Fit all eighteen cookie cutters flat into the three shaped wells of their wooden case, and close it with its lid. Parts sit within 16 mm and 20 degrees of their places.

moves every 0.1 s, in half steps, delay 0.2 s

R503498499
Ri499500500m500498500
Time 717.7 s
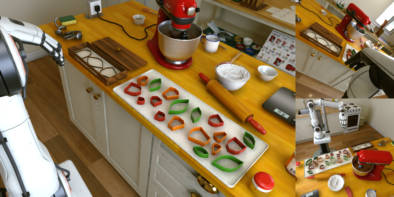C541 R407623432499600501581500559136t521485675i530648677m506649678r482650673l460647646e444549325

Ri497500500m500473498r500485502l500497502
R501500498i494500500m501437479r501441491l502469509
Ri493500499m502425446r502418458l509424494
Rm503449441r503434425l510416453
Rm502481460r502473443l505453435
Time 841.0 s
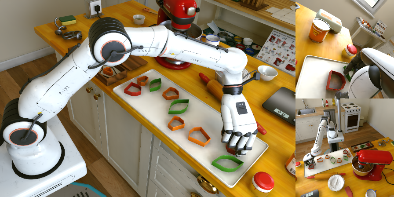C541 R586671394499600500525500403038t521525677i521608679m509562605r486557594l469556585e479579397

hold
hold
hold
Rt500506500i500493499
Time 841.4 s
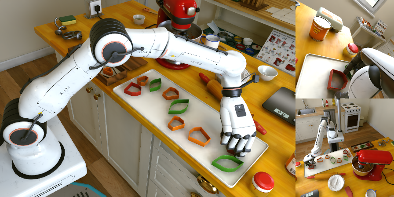C541 R586673394499600500525500403038t521525677i521608679m509562605r486557594l469556585e479579397

hold
Rt500505500i500494500
Rt500504500i500496500
Rt500502500i500498500l501500499
Rt501505499i501495499m500500497r500501497l501501497
R497496501m500499495r500500496l501501496
R498490499t501507499i501493499r500500496l501500496
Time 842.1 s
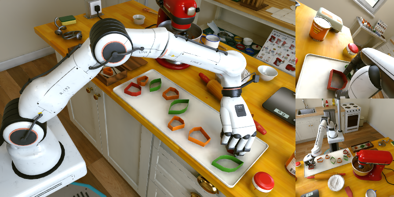C541 R586673394499600500525500403030t521531677i521602678m509562605r486557594l470556585e479579397

R498476499t500507499m500500495r500500496l500500496
R496460500m500500495r500500496
R487448510500494500500m500500496r500501496l500501497
R474444522500484500500m500500496r500501496l500501497
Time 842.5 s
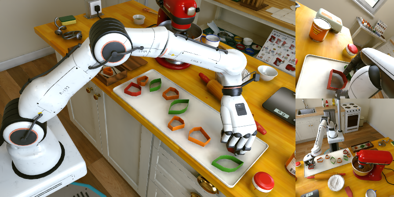C541 R587671394499600500525500403028t521532677i522601678m509561599r486557589l470556580e479578397

R455452542500474500500
R434466564500462500500m500501497r499501497l500501498
R417482579500452500500
R408490586502446501500m500501499r499502498l500501499
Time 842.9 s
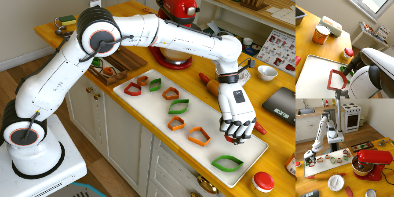C541 R581660399500600500536500407028t521532677i522601678m509562594r486558584l470557576e470570396

R405496587502446501500
R407498588502446501500
R407498588501444503500
R408496586501444503500
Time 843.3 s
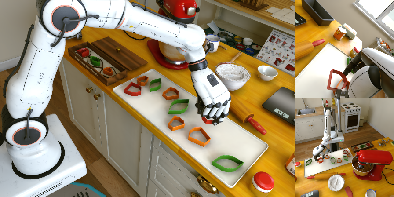C541 R562658417500600499569500428029t521532677i522601678m509563592r485560581l469559574e449558395

R408496586504446501500
R407498588504446501500
R408498586503444503500
R407498588503444503500
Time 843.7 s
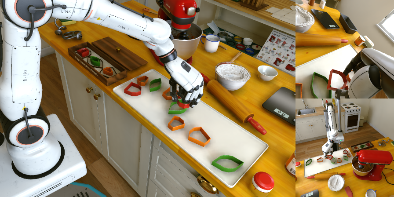C541 R541658436501600499593499463029t521532677i522601678m509563592r485560581l469559574e432552390

R410498587503446503500
R409498589503444503500
R409498589503444503500
R410498587503444503500
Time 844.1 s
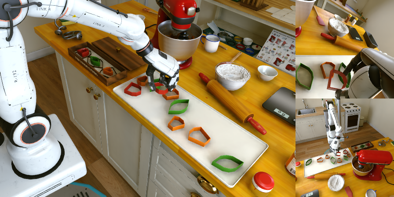C541 R520658455501600498600499504029t521532677i522601678m509563592r485560581l469559574e422550385

R409498589505444504500
R411498589505444504500
R409498589503444503500
R409500589502444505500
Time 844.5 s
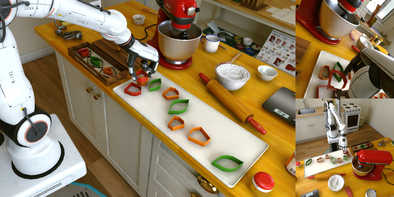C541 R500658474502600498589499546029t521532677i522601678m509563592r485560581l469559574e417549381

R408498590504444506500
R410498591505444504500
R409500589505444504500
R409500589504444506500
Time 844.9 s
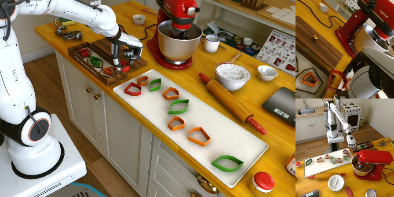C541 R479658493502600498562501578029t521532677i522601678m509563592r485560581l469559574e418550384

R409498589502444505500
R408498590502444505500
R408498590504446506500
R408500590504444506500
